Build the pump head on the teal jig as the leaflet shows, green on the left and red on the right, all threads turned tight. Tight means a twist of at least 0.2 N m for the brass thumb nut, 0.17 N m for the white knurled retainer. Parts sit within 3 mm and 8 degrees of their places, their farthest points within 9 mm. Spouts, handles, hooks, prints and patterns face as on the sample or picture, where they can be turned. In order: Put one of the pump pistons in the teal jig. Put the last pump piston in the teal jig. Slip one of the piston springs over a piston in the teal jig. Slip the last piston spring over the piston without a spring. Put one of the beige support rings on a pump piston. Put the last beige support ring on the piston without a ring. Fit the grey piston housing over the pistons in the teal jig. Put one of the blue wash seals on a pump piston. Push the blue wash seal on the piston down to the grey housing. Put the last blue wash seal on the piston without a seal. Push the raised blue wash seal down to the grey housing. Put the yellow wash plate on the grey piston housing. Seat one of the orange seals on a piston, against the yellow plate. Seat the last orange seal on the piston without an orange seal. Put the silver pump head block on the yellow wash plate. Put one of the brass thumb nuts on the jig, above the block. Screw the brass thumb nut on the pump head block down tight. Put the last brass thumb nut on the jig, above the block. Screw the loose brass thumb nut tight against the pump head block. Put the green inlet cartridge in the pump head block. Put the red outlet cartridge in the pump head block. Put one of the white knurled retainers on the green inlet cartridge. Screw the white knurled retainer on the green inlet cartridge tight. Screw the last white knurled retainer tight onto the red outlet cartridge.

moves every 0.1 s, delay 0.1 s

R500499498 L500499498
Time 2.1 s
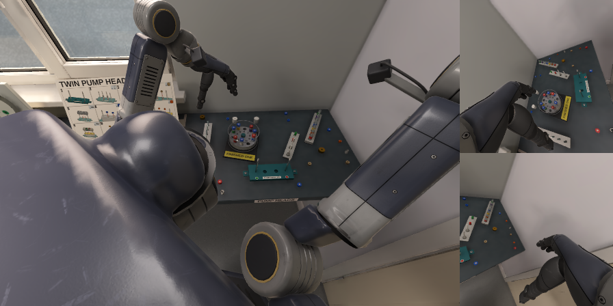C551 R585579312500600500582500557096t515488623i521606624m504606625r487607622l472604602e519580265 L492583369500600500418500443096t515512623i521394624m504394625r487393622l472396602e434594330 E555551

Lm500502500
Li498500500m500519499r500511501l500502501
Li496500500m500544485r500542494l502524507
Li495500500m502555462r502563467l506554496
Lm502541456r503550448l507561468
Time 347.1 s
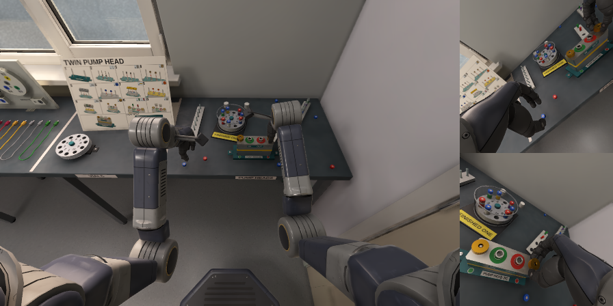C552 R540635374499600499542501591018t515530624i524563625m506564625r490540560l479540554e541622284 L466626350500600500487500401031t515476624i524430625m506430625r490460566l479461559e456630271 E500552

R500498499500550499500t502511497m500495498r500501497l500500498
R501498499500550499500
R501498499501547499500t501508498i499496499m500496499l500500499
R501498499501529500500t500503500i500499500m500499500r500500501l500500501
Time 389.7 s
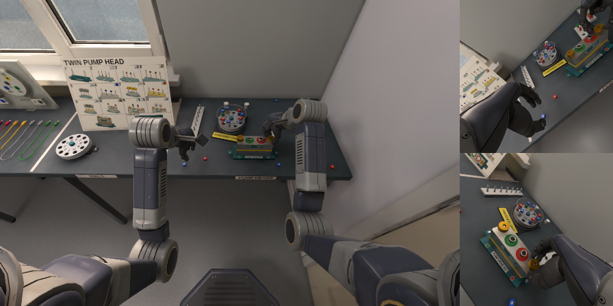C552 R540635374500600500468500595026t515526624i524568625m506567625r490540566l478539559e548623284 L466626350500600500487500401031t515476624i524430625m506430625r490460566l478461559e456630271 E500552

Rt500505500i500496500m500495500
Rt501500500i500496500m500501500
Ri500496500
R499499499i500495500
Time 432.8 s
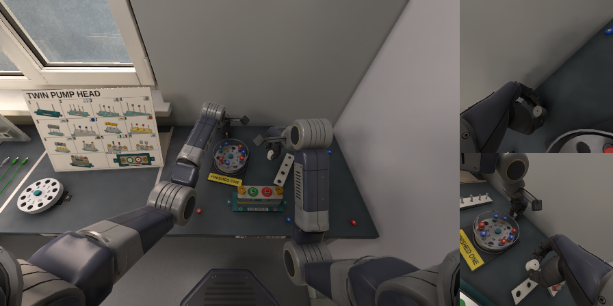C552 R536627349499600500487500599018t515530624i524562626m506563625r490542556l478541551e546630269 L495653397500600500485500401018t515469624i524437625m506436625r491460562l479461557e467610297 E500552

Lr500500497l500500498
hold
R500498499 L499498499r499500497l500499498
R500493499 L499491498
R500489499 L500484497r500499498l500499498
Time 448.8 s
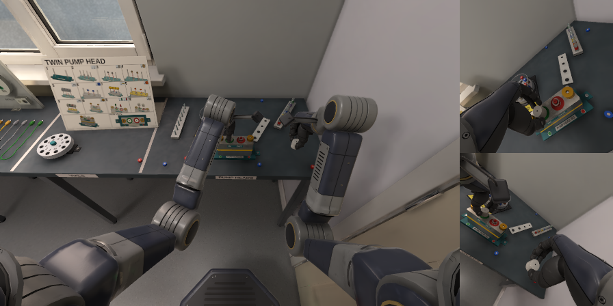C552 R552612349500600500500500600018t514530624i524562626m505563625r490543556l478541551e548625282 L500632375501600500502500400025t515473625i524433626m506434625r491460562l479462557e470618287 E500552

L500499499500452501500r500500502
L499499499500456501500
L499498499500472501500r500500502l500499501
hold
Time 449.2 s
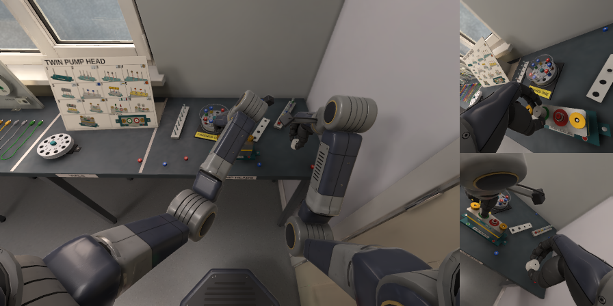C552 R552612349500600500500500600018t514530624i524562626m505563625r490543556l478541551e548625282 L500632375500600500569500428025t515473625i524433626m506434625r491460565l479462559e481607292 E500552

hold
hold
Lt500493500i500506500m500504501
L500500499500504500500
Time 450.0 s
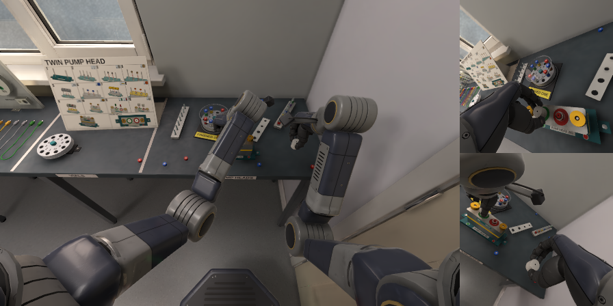C552 R552612349500600500500500600018t514530624i524562626m505563625r490543556l478541551e548625282 L500631375500600500549500413019t515471625i524437626m506437626r491460566l479461559e477612290 E500552

Ri498492497m501496498 L500500499500548499500t500485496i499507498m500505498r500500497l501500497
L500500499500548499500t500486496r500500497
L500500499500548500500r500500497l501499498
L500500499500548500500m500506498r500500497l500500498
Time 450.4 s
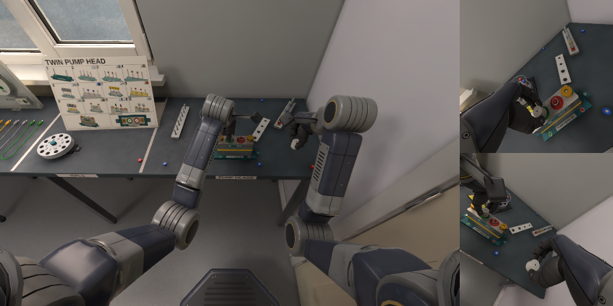C552 R552612349500600500500500600018t514530624i524561625m506563625r490543556l478541551e548625282 L501632375500600499479499402018t515470625i524437625m506437625r490460563l479461556e468618288 E500552

L500500499500548499500
L500499499500548499500i499506498r500500497l500500498
L500499499500548499500
L500499499500545499500t500490497i499504499m500504498
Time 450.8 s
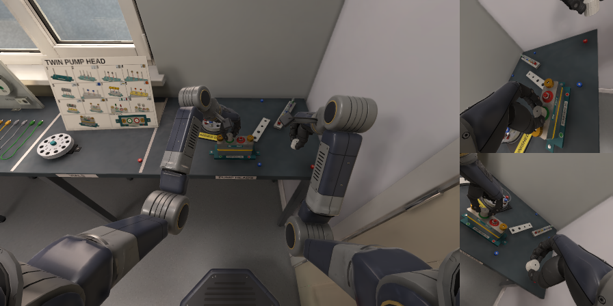C552 R552612349500600500500500600018t514529624i524561625m507563625r490543556l478541551e548625282 L500632375499600500415499447018t515470625i524438625m507437625r490460559l479460554e461611298 E500552

L500499499500528499500t500496499i500502499m500501499r500500501l500500501
L500499498500506499500t500501500i500499500m500499500
L500499498501481500500t500502500i500498500m500498500
L500499499501462501500t500503500i500497500m500497500
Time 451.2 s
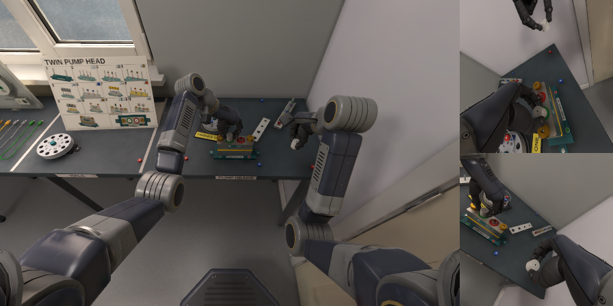C552 R552612349500600500500500600018t514529624i524561625m507563625r490543556l478541551e548625281 L500632375500600499403500477020t515471625i524437625m507436625r491460560l479460554e460606302 E500552

L500499498500454500500t500503500i500497500m500497500
L500500499500452500500r500500501
L500500499500452501500t500501500r500500502l500501502
Rt503512497i499493498 L501499499500452501500t500499500l500501504
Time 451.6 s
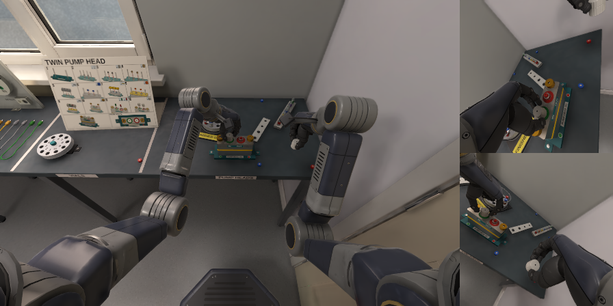C552 R552612349500600500500500600018t514529624i524561625m507563625r490543556l478541551e548625282 L500632375500600499442499418026t515474625i524433625m507433625r491460560l479460554e463617290 E500552

L501499499501452501500r500500502
L500500499501452501500r500500502
L499499500500452501500r500500502l501500502
L500499500500452501500m500501500r500500502
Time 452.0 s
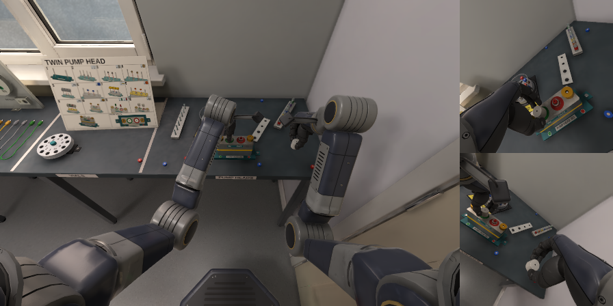C552 R552612349500600500500500600018t515529624i524562626m507563625r490543556l478541551e548625282 L500632375500600500501500400026t515474625i524433625m507433625r491460563l478461558e469618287 E500552

L500499499500452501500
L499499499500455501500t500494500i500504500m500505500r499499502
L499499499501472501500t500493500i500505500m500506500
L499499499501494500500t500498499i500505500m500506500
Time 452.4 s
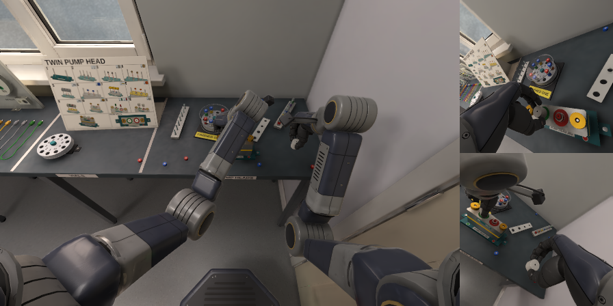C552 R552612349500600500500500600018t515529624i524562626m507563625r490543556l478541551e548625282 L500632375500600500570500428022t515472625i524435625m507436626r490460565l479461560e480607292 E500552

L499500499500519499500i500506500m500501499
L499500499499538499500t501492498i499502499m499503498
L500500498499547500500t500487497i499502499m499504498r500500498l500500498
L500500498500548500500t500485496i499503498m500506498r500500497
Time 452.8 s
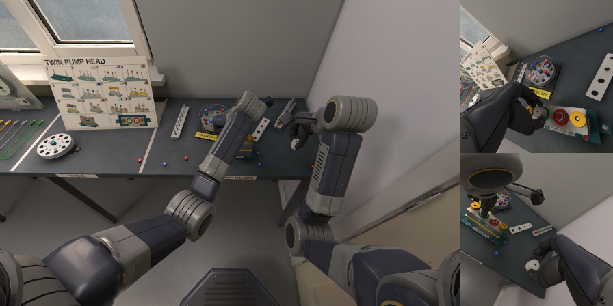C552 R552612349500600500500500600018t515529624i524562626m507563625r490543556l478541551e548625282 L500632375500600500549500413019t515472625i524438626m507437625r490460566l479461560e476612290 E500552

L500499499500548499500t500486496i499506498m500506498l501500497
L500499499500548499500t499488497r500500497
L500499499500548499500t499490498i499505499m500505498r500500497l501499497
L500499499500548499500
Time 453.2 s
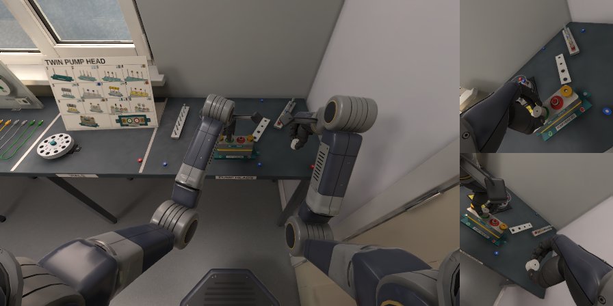C552 R552612349500600500500500600018t515529624i524562626m507563625r490543556l478541551e548625282 L501632375500600500471499404018t515470625i524437625m506437625r490460562l479461556e465618289 E500552

L500499499500548499500r500500497l500500498
L500499499500548499500t499488497l500500498
L500499499500548499500t499486496i499505498m500506498r500499497l500500498
L500499499500545499500t500485496i499506498l500499498
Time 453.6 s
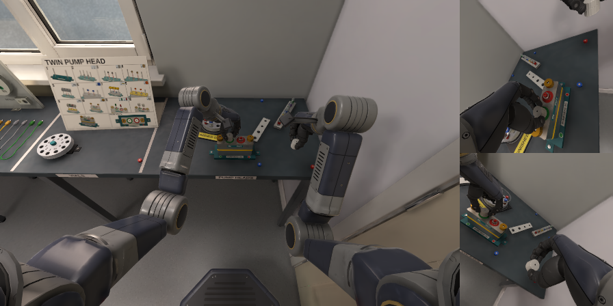C552 R552612349500600500500500600018t515529624i524562626m507563625r490543556l478541551e548625282 L500632375499600499415499447018t515470625i524437626m506437625r490460559l479460553e460611298 E500552

L500498499500528499500r500499498
L500498499501510499500t499486496r500499498l500499499
Lr500499499l500499499
hold
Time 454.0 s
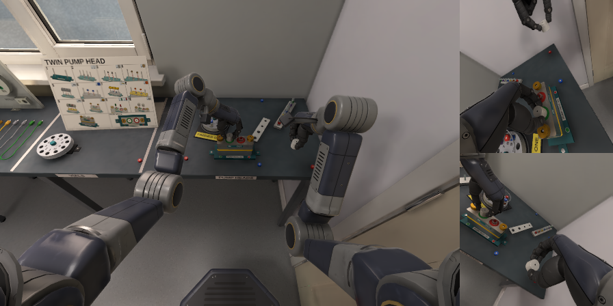C552 R552612349500600500500500600018t515529624i524562626m507563625r490543556l478541551e548625281 L500632375500600500402500479018t515470625i524437625m507437625r490459557l478459552e459606302 E500552

Lt499489497i499504499m500505498
Lt500496499i500501499m500502499
L500499499500496500500t500501500i500499500m500499500
L500499499500480500500t500502500i500498500m500498500e506513488
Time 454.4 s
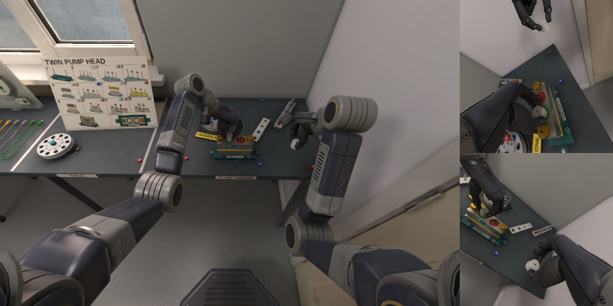C552 R552612349500600500500500600018t515529624i524562626m507563625r490543556l478541551e548625281 L500632375500600500402500478019t515471625i524437625m507436626r490458556l478458551e459606302 E500552

Rt501512497m499496499 L500499499500462501500t500503500i500497500m500497500
L500500498500454501500t500503500i500497500m500497500
L500500498500452500500
L500500499500452500500r500502502l501502502
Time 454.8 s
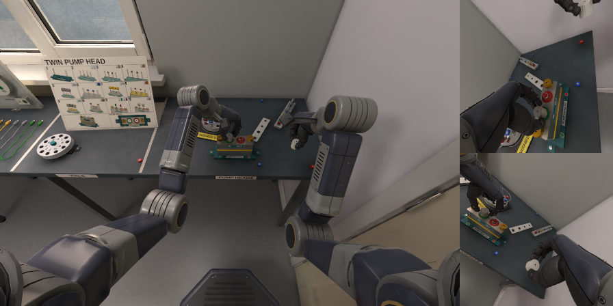C552 R552612349500600500500500600018t515530624i524562626m506563625r490543556l478541551e548625282 L500632375500600500429500430026t515474625i524434625m507433626r490458556l478458551e462614294 E500552

L500500499500452501500t500499500r500501504l501502503
L500500499500452501500t500499499l500502506
L500500499500452501500r500500506l500501505
L500499499500452501500
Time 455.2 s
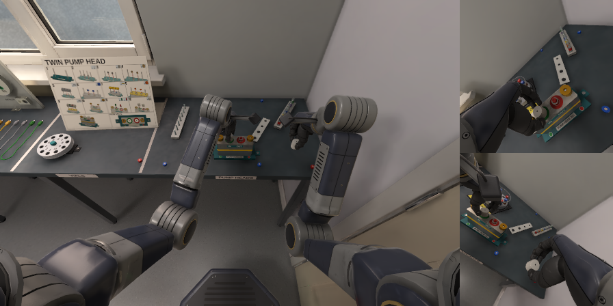C552 R552612349500600500500500600018t515530624i524562626m506563625r490543556l478541551e548625282 L500632375501600500502500400026t515474624i524433625m507433626r490460561l478461557e469618287 E500552

L500499499500452501500r500500504l501500502
L500499499500452501500l501500502
L499499499500456501500t500496500i500504500m500505499r500500502
L499499499500473501500i500505500m500506499l500500501
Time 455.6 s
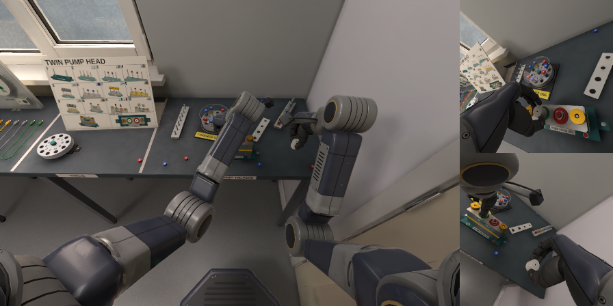C552 R552612349500600500500500600018t515530624i524562626m506563625r490543556l478541551e548625282 L501632375501600500560500420026t515474624i524433625m507433626r490460565l479461559e477612290 E500552

L499499499500493500500t500496500i500505500m500506500
L499500499500518500500t501501500i500505500m499500500
L499500499500538500500t501497499i499501499m499501499
L499500498500547499500t501492498i499502499m500503498r500500498l500499499
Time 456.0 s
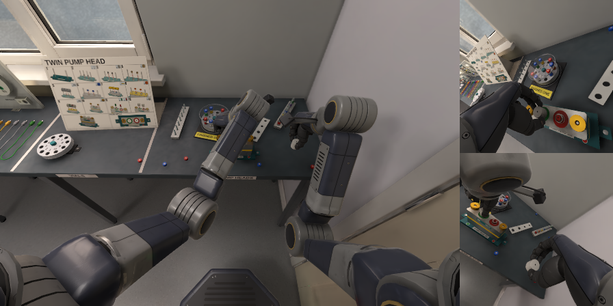C552 R552612349500600500500500600018t515530624i524562626m506563625r490543556l478541551e548625282 L500632375500600500549500413020t515472624i524438626m506436625r490460566l479461560e476612290 E500552

L500500498500548499500t500488497i499504498m500505498r500500497l501500497
L500499499500548499500i499506498l501500497
L500499499500548499500t499492498r500500497l501500497
L500499499500548499500t499494498i499504499m500503499r500500497l501500497
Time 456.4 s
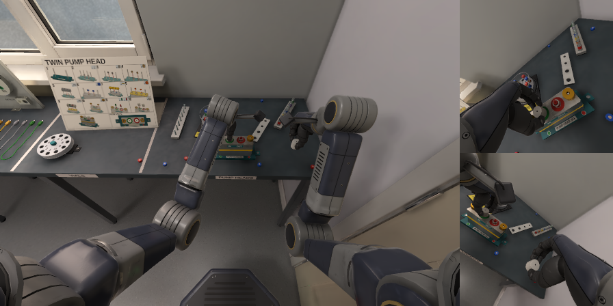C552 R552612349500600500500500600018t515530624i524562626m506563625r490543556l478541551e548625282 L501632375500600500480500402018t516470624i524437625m506437625r490460563l479461557e467618287 E500552

L499499499500548500500t499492498m500504499
L499499499500548499500t499492498m500503499r500500497l500500498
L500499499500548499500t499491498i500505499m500504499l500500498
L500499499500548499500t499490498r499500497
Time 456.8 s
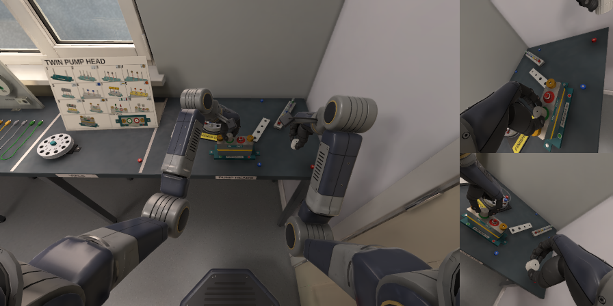C552 R552612349500600500500500600018t515530624i524562626m506563625r490543556l478541551e548625282 L501632375500600500420499440018t515471624i524437625m506437625r491460559l479461554e461614295 E500552

L499498499500545499500t499492498i500504499m500503499r500500498
L499498499500528499500t500497499i499501499m500501499r500500501
L500499499500507500500t500501500i499499500m500499500l500500501
Rt500512497 L500499498500482501500t500502500i499498500m500498500
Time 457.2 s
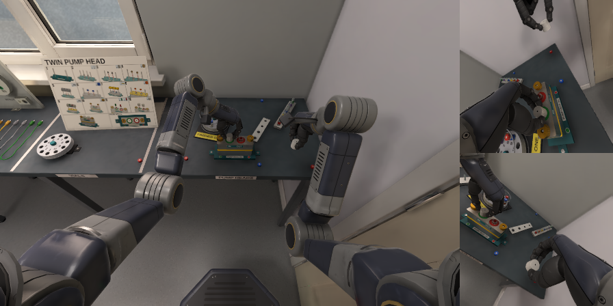C552 R552612349500600500500500600018t515530624i524562626m506563625r490543556l478541551e548625281 L500632375500600500403500477020t516472624i524437625m506437625r491460559l479461553e459606302 E500552

L500499498500462501500i500498500m500498500
L500500498500453500500e510525473
L500500499500452500500
L500500499500452501500i500499500m500499500r500500501l500500501
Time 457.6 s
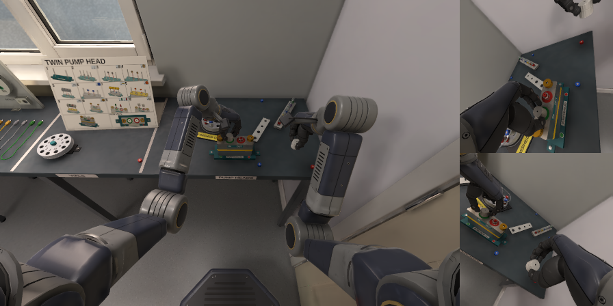C552 R552612349500600500500500600018t514530624i524562626m506563625r490543556l478541551e548625282 L500632375500600499435500424023t516473624i524435625m506435625r491460560l479461554e463616292 E500552

L500500499500452501500r500500502l500500502
L500499499500453501500t499500500m500499500
L500499499500453501500r500500502l500500502
L501499499501452501500r500500502
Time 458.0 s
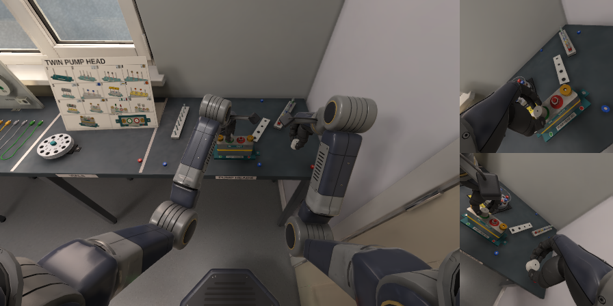C552 R552612349500600500500500600018t514530624i524562626m506563625r490543556l478541551e548625282 L500631375501600500501499400024t515473624i524434625m506434625r491460562l479461556e469618287 E500552

L500500499500452501500l500500502
L500500499500452501500r500500502
L500499499500455501500r500500502l500500502
L500498499500472501500
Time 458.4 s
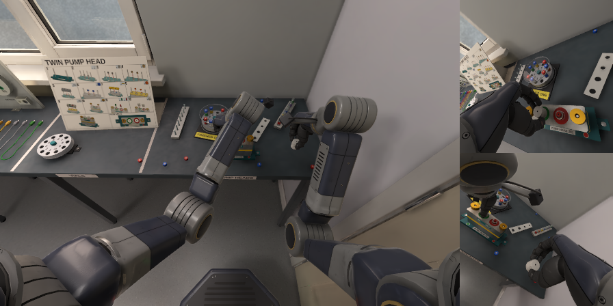C552 R552612349500600500500500600018t514530624i524562626m506563625r490543556l478541551e548625282 L501632375501600500566500424024t515473624i524434625m506434625r491460564l478461558e479609291 E500552

Rt502512497 L499499499500490501500r499500502
L498500498l501500501
hold
Lt500496500i500504500m500503500
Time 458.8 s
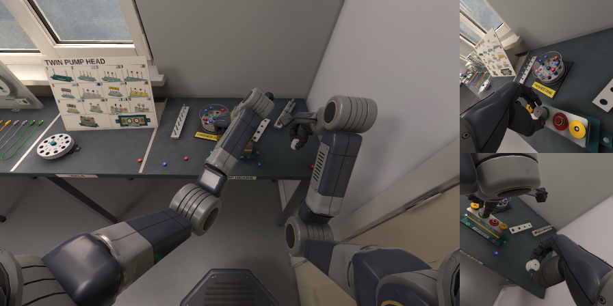C552 R552612349500600500500500600018t514530624i524562626m506563625r490543556l478541551e548625281 L500632375500600500572500431024t515473624i524434625m506434625r490460566l479461559e481607292 E500552

Lt500495500m500504500
L500500499500504499500t500498500i500505500m500504500
L500500499500520499500t500501500i500499500m500502500
L499500499500538499500t501495499i500502499r500499499
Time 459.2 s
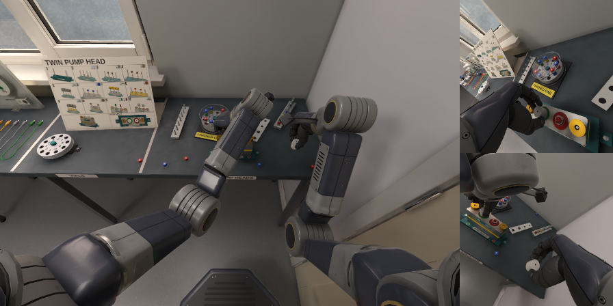C552 R552612349500600500500500600018t514530624i524562626m506563625r490543556l478541551e548625281 L500632375500600500563500422020t515472625i524436626m506437625r490460566l479461560e479610291 E500552

L499500499500547500500t501490498i499504499m500503499r500499498l500500498
L500500499500548500500t500489497i499505498m500504498r500500497
L500500499500548499500t500489497i499506499r500500497l501500497
L500499499500548499500t500489497m500505498r500500497
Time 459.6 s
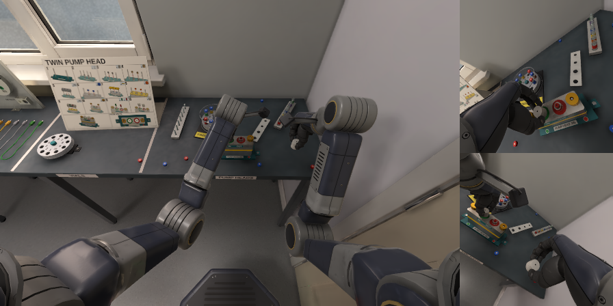C552 R552612349500600500500500600018t514530624i524562626m506563625r490543556l478541551e548625282 L501632375500600499497499400018t515470624i524437625m506437625r490460563l479461557e469618287 E500552

L500499499500548499500r500500497l501499497
L500499499500548499500i499505498r500500497
L500499499500548499500
L500499499500548499500m500504498r500499497l500500498
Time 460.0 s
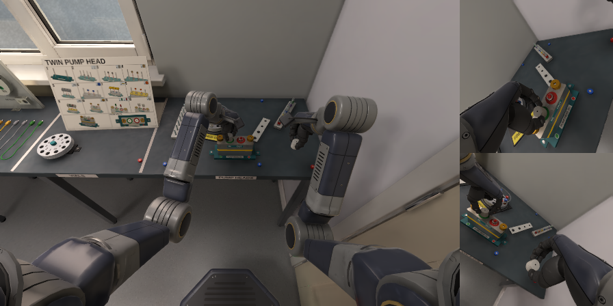C552 R552612349500600500500500600018t514530624i524562626m506563625r490543556l478541551e548625282 L500632375500600499432499427018t515470624i523437625m506437625r490460560l479460554e462616292 E500552

L500499499500548499500
Rt503512497 L500499499500545499500t500492498i500504499m500503499r500500498
L500498499501528499500t500497499i500501500m500501500r500500501l500500501
L500498498501506499500t500501500i500499500m500499500
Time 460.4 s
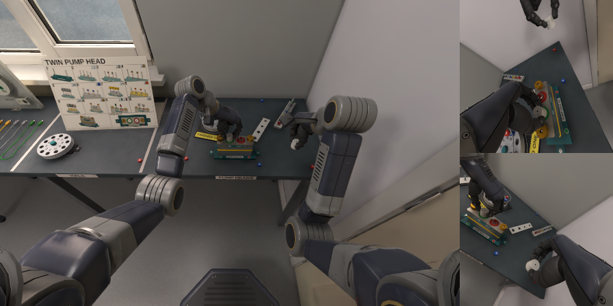C552 R552612349500600500500500600018t515530624i524562626m506563625r490543556l478541551e548625281 L500632375500600500403500478019t516471624i524437625m506437625r490460558l479460553e459606302 E500552

L500499498500481500500t499502500i500498500m500498500r500500502
L500499499500462501500i500498500m500498500
L500499498500453501500t500501500e511525473
L501500498500452501500m500499500
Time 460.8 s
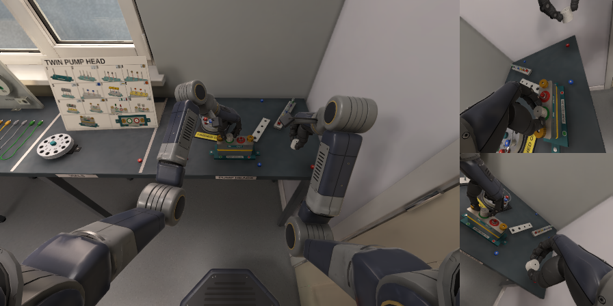C552 R552612349500600500500500600018t515530624i524562626m506563625r490543556l478541551e548625281 L500631375500600499423500436023t515473624i524435625m506435625r490460560l478460554e462614294 E500552

L500500499500452501500l501500501
L500500500501452501500
L500500500501452501500r500500501
L500500499500452501500m500499500r500500502l500500502
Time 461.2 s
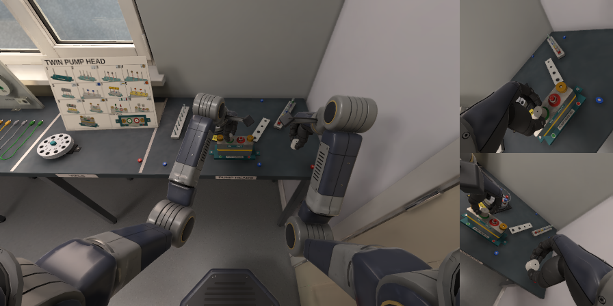C552 R552612349500600500500500600018t515530624i524562626m506563625r490543556l478541551e548625282 L500632375500600500475500403024t515473625i524434625m506434625r490460560l479460555e466618288 E500552

L500499499500452501500i500499500r500500503l500501502
L500499499500452501500r500500504l500501503
L500499499501452501500r500500502
L499499499501456501500t500495500i500504500m500504500r500500503l500500503
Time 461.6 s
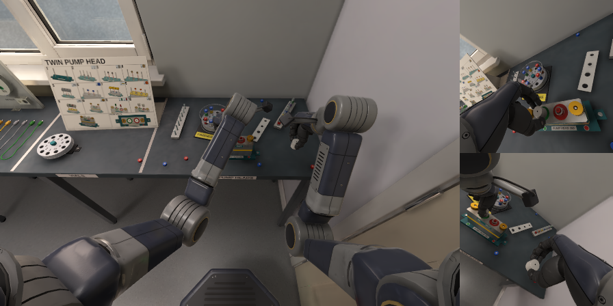C552 R552612349500600500500500600018t515530624i524562626m506563625r490543556l478541551e548625282 L500632375500600500553500415025t515473625i524434625m506433625r490460564l479461558e477612290 E500552

L499499499500473501500t500494500i500505500
Rt501512497 L499499499500494500500t500497500i500505500m500505500l500500501
L499499499500518499500t500500499m501500500
L499500499499538499500t501494498i499502499m500502499r500500499
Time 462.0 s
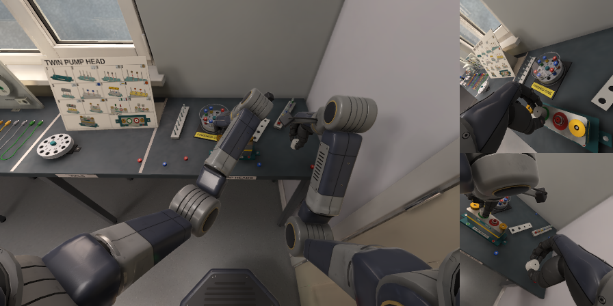C552 R552612349500600500500500600018t515530624i524562626m506563625r490543556l478541551e548625282 L500632375500600500563500422020t515472625i524437626m506437626r490460566l478461560e479610291 E500552

L499500498500547500500t501488497i499504498m500503498r500500497l501500498
L499499498500548500500t500486496i499505498m499505498
L500499499500548499500m500505498r500500497l501499497
L500499500500548499500t499488497i499506498r500500497
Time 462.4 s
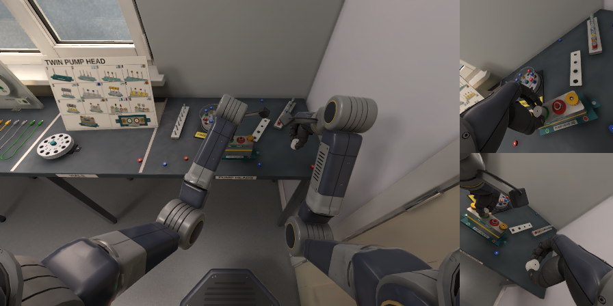C552 R552612349500600500500500600018t515530624i524562626m506563625r490543556l478541551e548625282 L501632375500600499497499400018t516470624i524437625m506437625r490460563l479461558e469618287 E500552

L499499499500548499500l501500497
L499499499500548499500r500500497l500500498
L500499500500548499500
L500499499500548499500r500500497l500500498
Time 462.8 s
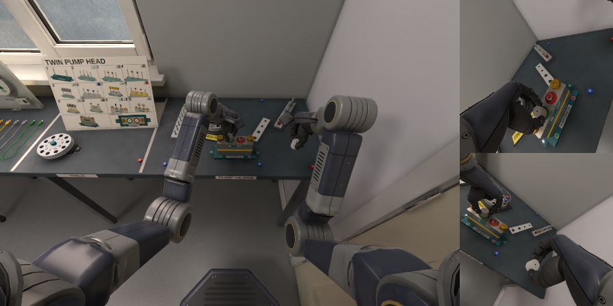C552 R552612349500600500500500600018t515530624i524562626m506563625r490543556l478541551e548625282 L501632375499600500432499427018t515470625i524438625m506437625r491460560l479460555e463616292 E500552

L500499499500548499500
L500498499500545499500i499505499r499499498l500499498
L500498499500528499500
L500498499500510499500
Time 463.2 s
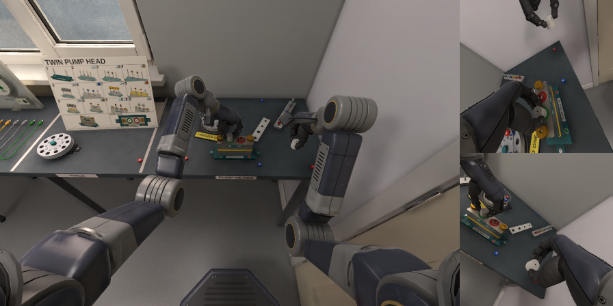C552 R552612349500600500500500600018t515530624i524562626m506563625r490543556l478541551e548625281 L501632375500600500403500478018t516470625i524437625m506437625r490459558l479460552e460606302 E500552

Lr500499499l500499499
hold
Lt499491498i499504499m500504499
Lt500497500i500501500m500501500
L500499499500496500500t500501500i500499500m500499500r500501501l500501501
